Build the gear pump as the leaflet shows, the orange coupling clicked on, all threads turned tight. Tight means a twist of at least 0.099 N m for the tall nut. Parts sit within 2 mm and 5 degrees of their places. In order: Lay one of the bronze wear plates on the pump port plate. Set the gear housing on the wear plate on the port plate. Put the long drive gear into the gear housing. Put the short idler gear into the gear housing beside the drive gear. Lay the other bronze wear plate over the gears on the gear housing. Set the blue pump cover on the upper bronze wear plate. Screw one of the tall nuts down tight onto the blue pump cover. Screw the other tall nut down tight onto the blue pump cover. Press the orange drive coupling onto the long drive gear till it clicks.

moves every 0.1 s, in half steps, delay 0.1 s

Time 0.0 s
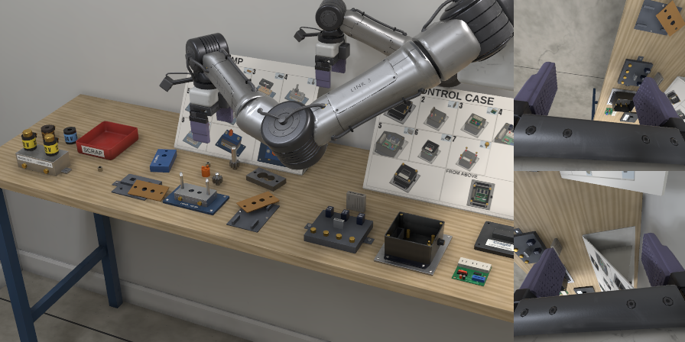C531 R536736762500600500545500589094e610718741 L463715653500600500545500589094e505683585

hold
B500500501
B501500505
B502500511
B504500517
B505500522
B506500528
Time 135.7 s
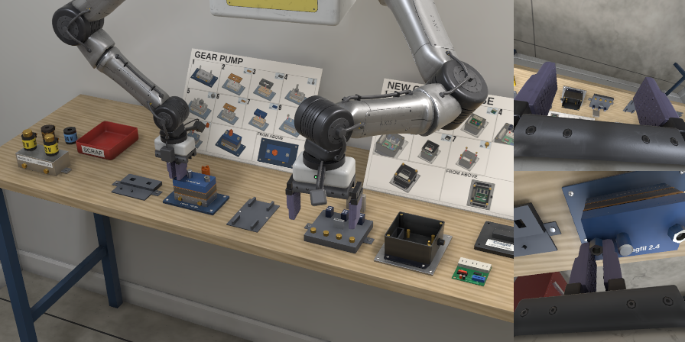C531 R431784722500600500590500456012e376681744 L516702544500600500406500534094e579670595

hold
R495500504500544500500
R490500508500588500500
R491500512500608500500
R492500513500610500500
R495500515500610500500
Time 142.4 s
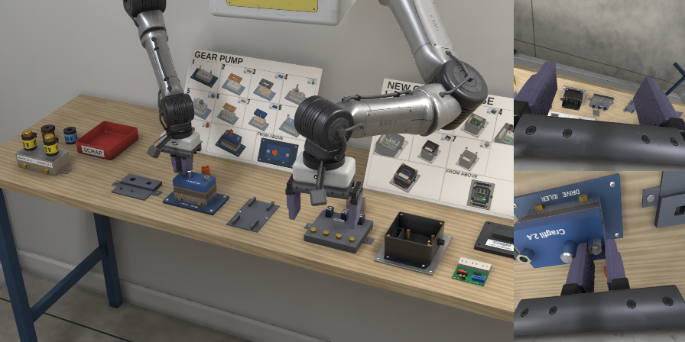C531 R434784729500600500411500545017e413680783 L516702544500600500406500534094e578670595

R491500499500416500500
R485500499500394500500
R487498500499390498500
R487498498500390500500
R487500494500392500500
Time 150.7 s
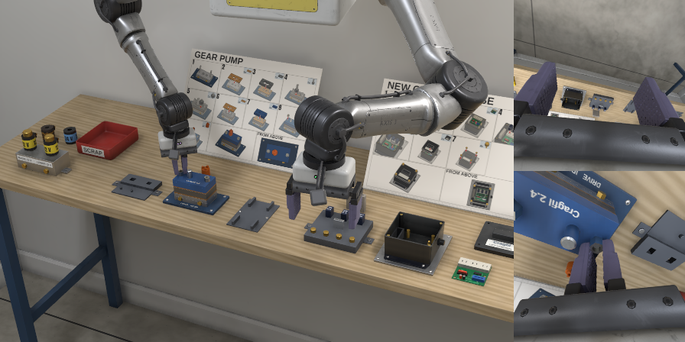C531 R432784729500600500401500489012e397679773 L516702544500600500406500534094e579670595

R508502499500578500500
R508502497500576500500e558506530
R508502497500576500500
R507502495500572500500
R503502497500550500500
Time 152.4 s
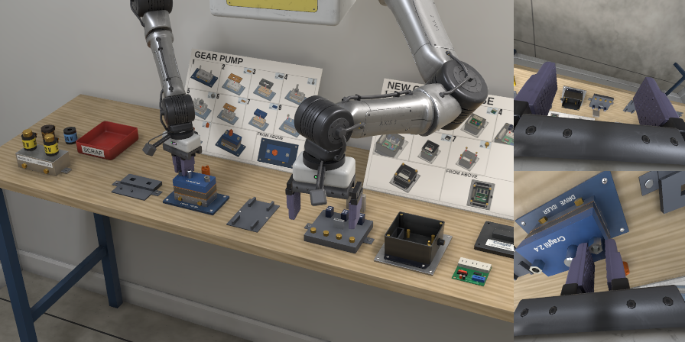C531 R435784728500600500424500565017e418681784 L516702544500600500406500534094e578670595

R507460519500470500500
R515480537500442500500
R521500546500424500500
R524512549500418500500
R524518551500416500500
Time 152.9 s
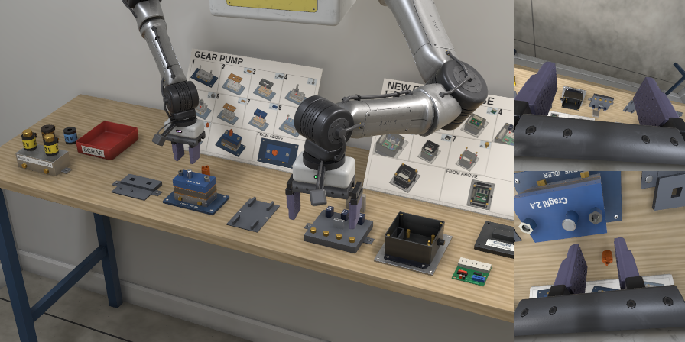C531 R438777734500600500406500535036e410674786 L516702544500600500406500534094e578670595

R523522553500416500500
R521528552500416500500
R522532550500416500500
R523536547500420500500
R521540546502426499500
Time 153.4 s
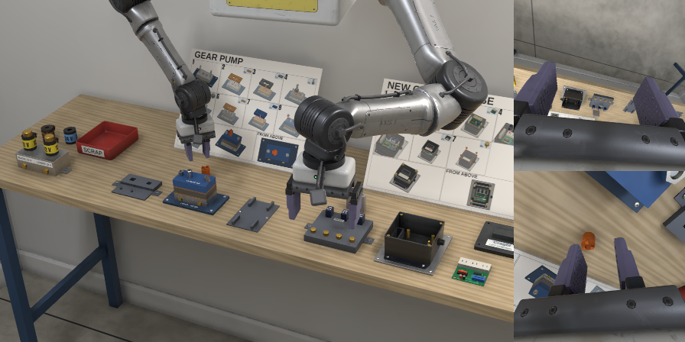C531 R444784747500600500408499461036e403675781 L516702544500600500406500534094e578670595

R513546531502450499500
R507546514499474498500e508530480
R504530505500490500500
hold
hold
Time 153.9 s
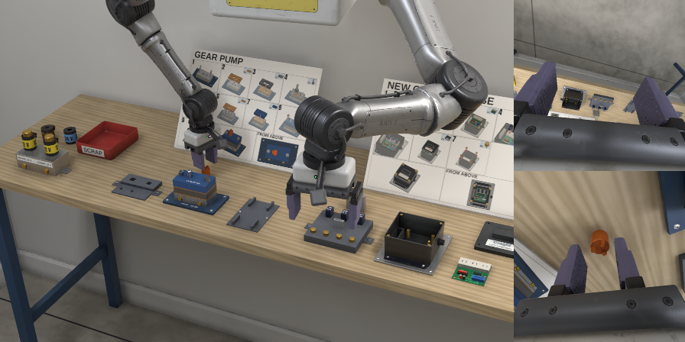C531 R447794754500600499430500428036e405682777 L516702544500600500406500534094e578671595

hold
hold
R500504500
R500508500499502498500
R500510500
R499510498500502500500
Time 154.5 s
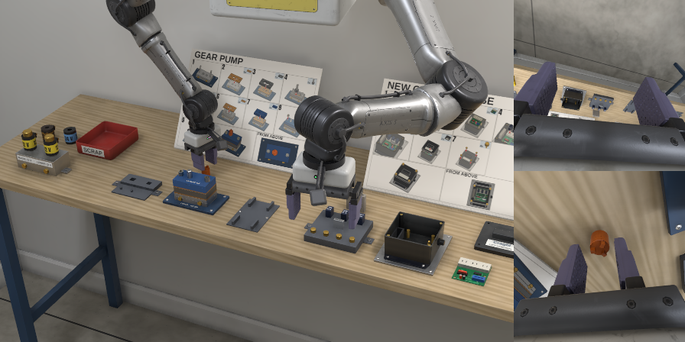C531 R447795754500600500430500429036e405682777 L516702544500600500406500534094e578670595

R501512497
R502512499
R500512500
R498512501
R500512500
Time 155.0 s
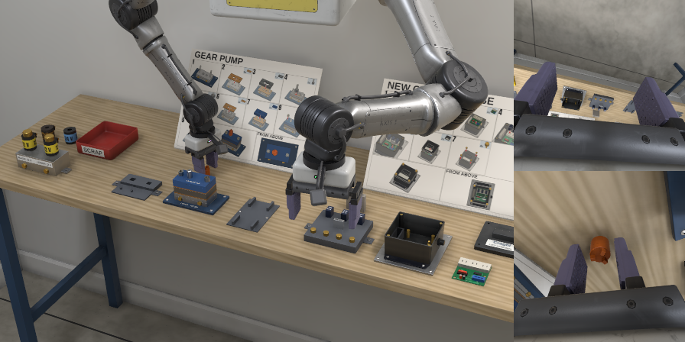C531 R447798754500600500429500429036e407684776 L516702544500600500406500534094e578670595

R501510502
R500510500
R500510500
R502508499
hold
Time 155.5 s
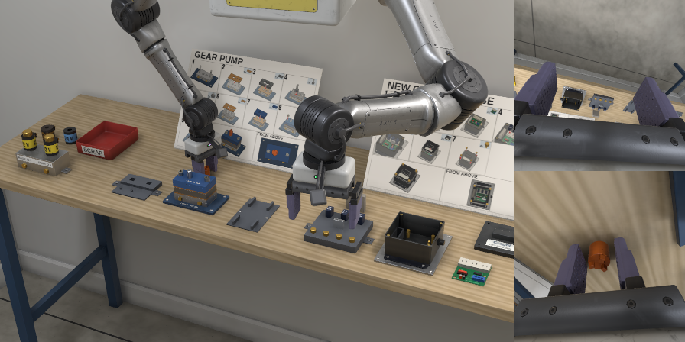C531 R447801754500600500429500429036e408686775 L516702544500600500406500534094e578670595

hold
R498500501500500500464
hold
hold
hold
hold
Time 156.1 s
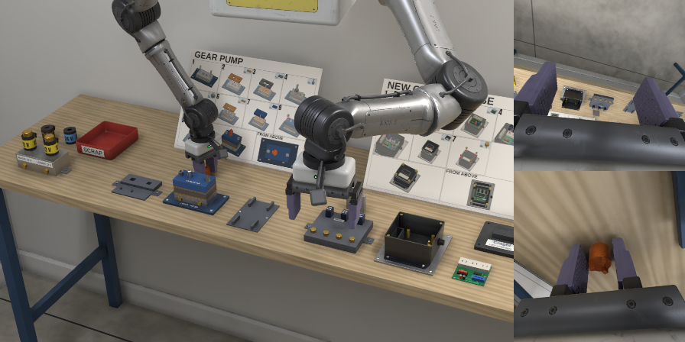C531 R447801754500600500429500429028e408686775 L516702544500600500406500534094e578670595

hold
hold
hold
R499482498
R499464496500496500500
R494444483500486500500
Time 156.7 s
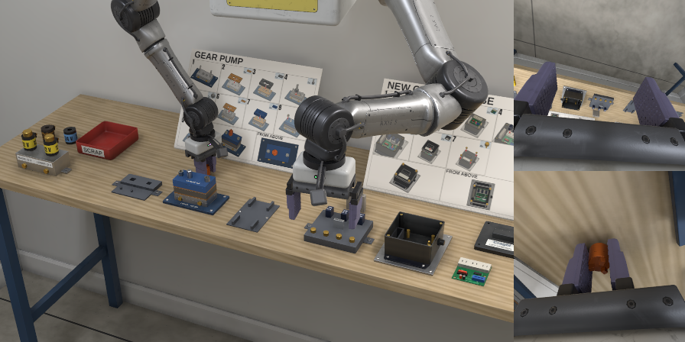C531 R447799754500600500429500429023e408685775 L516702544500600500406500534094e578671595

R492434467500474500500
R487426439500458500500
R483424421499444498500
R478430408499432498500
R477440404500428500500
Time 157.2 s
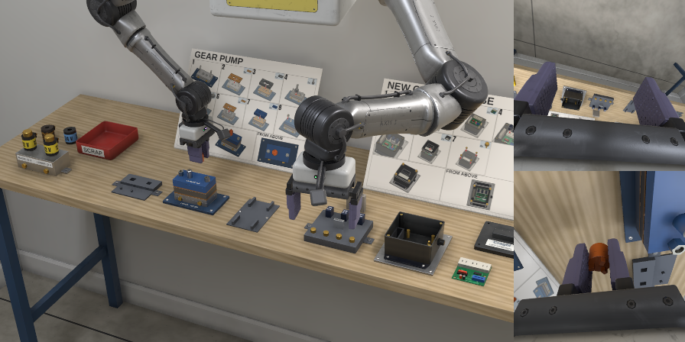C531 R444781741501600500457500410023e393679771 L516702544500600500406500534094e579671595

R479456410500434500500
R481474424499444498500
R489500451499464498500
R495518474500480500500
R499518492
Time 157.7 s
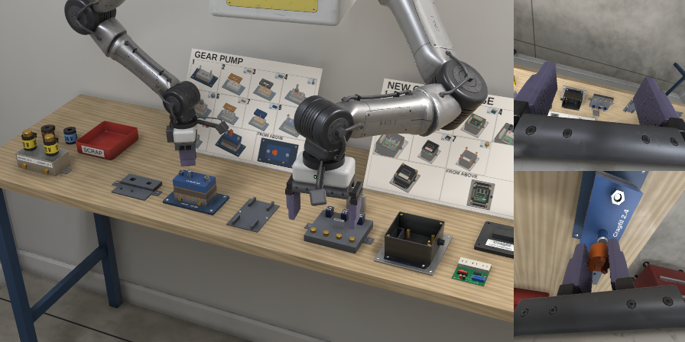C531 R439774723501600500503500400023e382679757 L516702544500600500406500534094e579670595

hold
hold
hold
R502504499
R502508499
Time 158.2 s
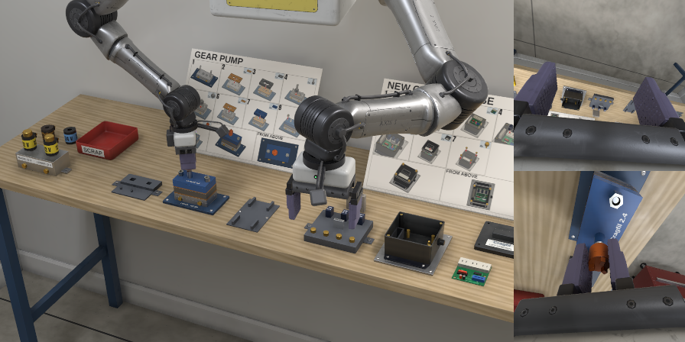C531 R439776722501600500505500400023e383681756 L516702544500600500406500534094e578670595

R502510499
R500510500
R500510500
R500510500
hold
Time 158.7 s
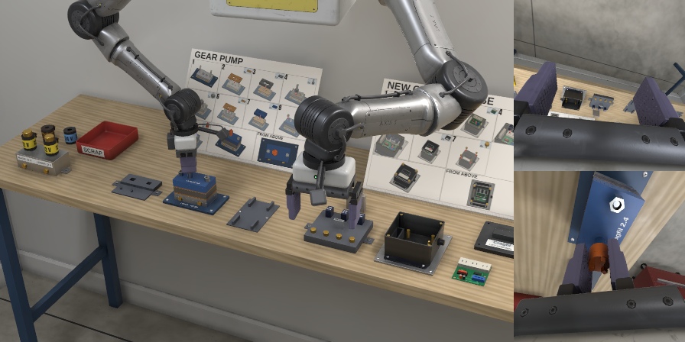C531 R439779722501600500505500400023e384682756 L516702544500600500406500534094e578670595

hold
hold
R500508500
R500514500
R500518500
R500522500
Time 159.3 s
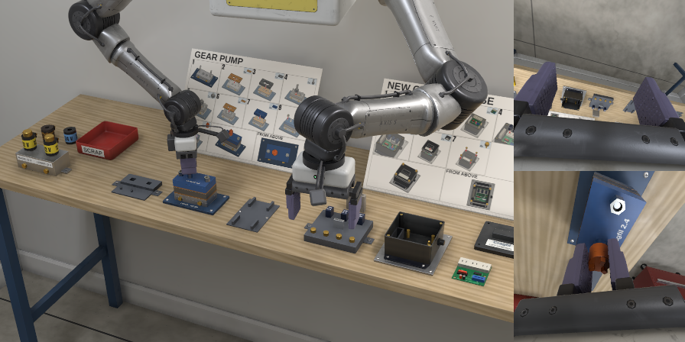C531 R439780722501600500505500400023e384683756 L516702544500600500406500534094e579670595

R500522500
R500526500
R500526500
R500526500
hold
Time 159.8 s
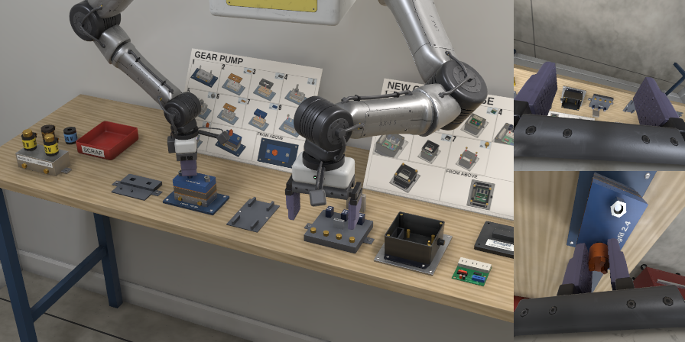C531 R439781722501600500505500400023e385683755 L516702544500600500406500534094e578670595

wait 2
R500512500
R500506500
R500500500
R500496500
R500494500
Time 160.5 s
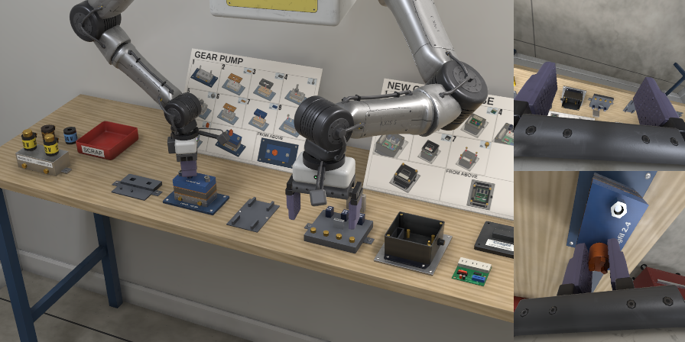C531 R439781722501600500505500400023e385683755 L516702544500600500406500534094e578671595

hold
hold
R500500500
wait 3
R498500501500500500510
hold
hold
R500500500
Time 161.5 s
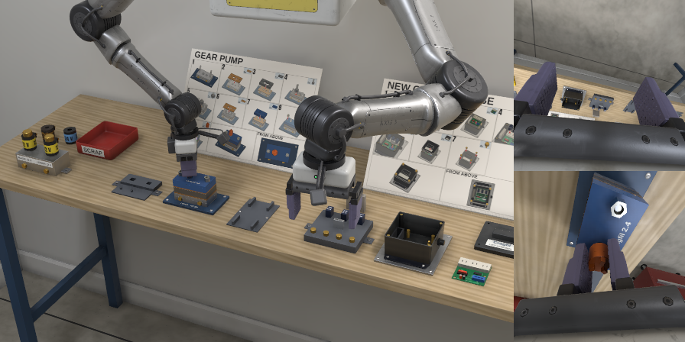C531 R439781722501600500505500400026e385683755 L516702544500600500406500534094e579670595

hold
hold
hold
R500482500
R500460500500500500540
R500434500500500500540
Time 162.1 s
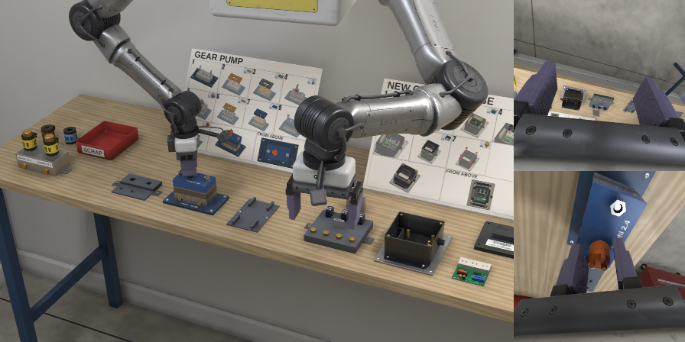C531 R439779722501600500505500400033e384683755 L516702544500600500406500534094e578670595

R500418500500500500540
R500410500500500500540
R498412501498500501540
R500430500500500500540
R500452500500500500539
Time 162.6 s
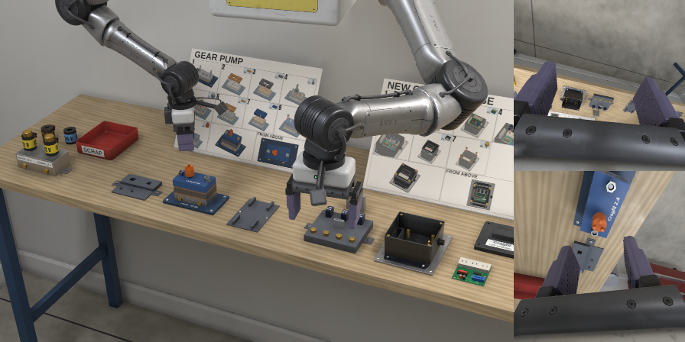C531 R439758722501600500505500400059e377673757 L516702544500600500406500534094e579670595

R499474498
hold
hold
hold
hold
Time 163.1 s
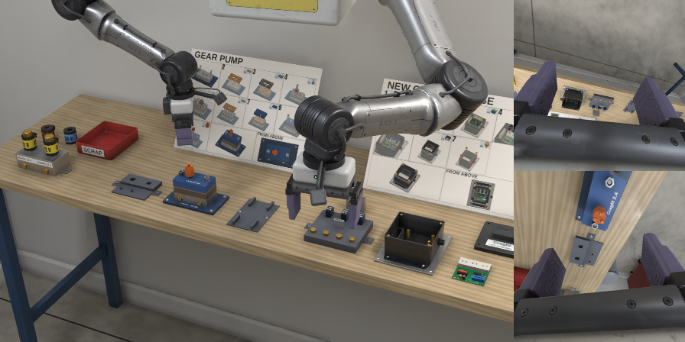C531 R439753722501600500505500400094e375669757 L516702544500600500406500534094e578670595

hold
hold
hold
hold
hold
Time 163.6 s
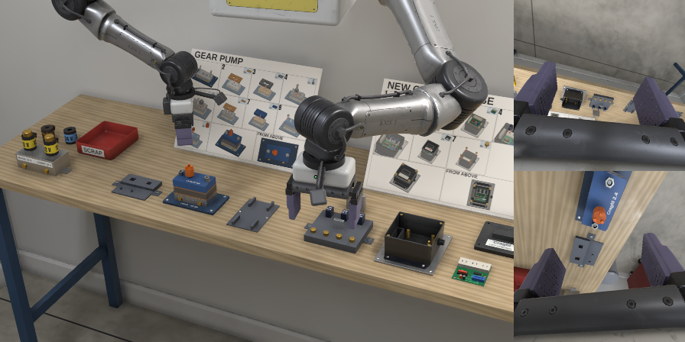C531 R439753722501600500505500400094e375669757 L516702544500600500406500534094e578670595

hold
hold
hold
hold
hold
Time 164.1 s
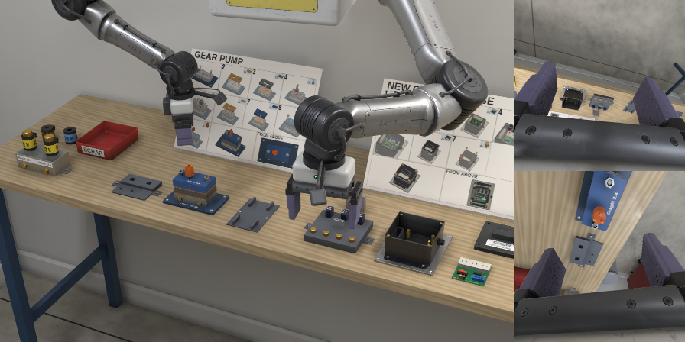C531 R439753722501600500505500400094e375669757 L516702544500600500406500534094e578670595

done
